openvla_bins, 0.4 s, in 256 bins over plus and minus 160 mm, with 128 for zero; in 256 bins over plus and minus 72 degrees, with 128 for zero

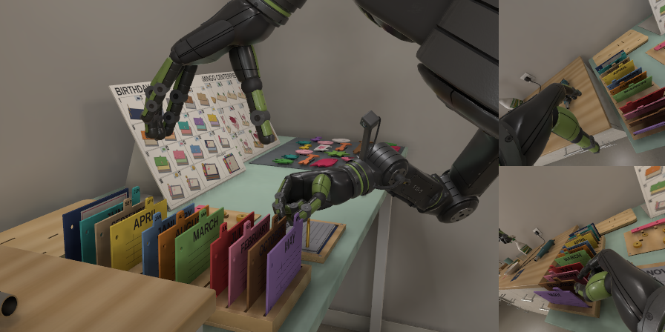R 63 76 798, -40 52 -75, -91 -11 41, 0, tips 15 36 124, 16 58 125, 7 44 74, -10 40 66, -22 40 59. L -39 -40 564, -2 97 23, 96 8 -27, 96, tips 15 12 123, 21 -106 124, 4 -106 125, -13 -107 122, -28 -104 102. Base. Camera 331, 2 -97 -23

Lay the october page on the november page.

125 132 122 128 128 128 2 128 128 128 128 128 128 128 128 128 128 128 128 128 128 128 128 128 128 128 128 128 255 128 128 128 128 128 128 128 128 128 128 128 128 128 128 128 128 128 128
